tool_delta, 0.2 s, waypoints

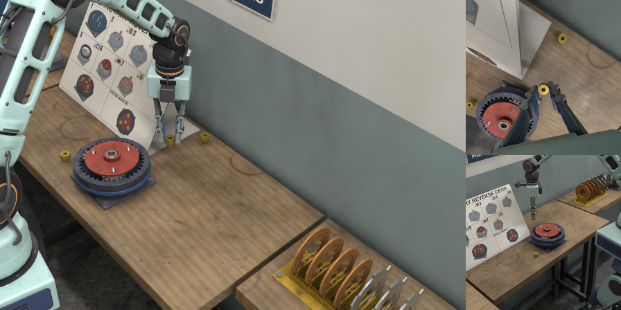R -94 835 1075, 0 100 0, 100 0 -3, 25. Base. Camera 934, 5 64 77, 100 -7 0

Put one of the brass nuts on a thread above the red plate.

R497491486501500446490
